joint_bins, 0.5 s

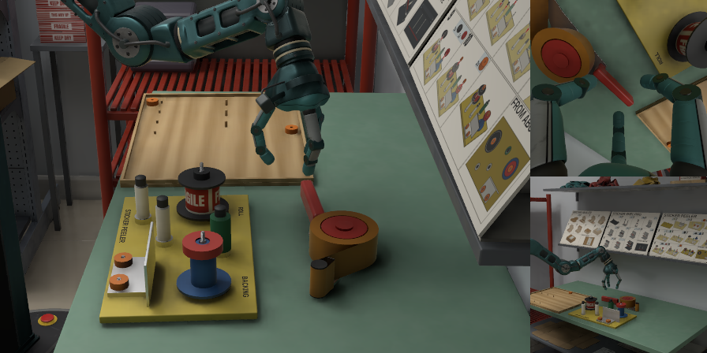R joints 1 45 70 -26 -84 -142, 648 -61 136, 0 0 -100, -72 69 0, 68, tips 0 -42 152, 36 21 153, -37 21 153. Torso joints 673. Base. Camera 1012 -1202 688, -31 84 -44, 94 35 1

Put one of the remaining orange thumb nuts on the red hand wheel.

82 128 124 109 113 160 117 128 128 128 128 128 128 128 128 128 128 128 128 128
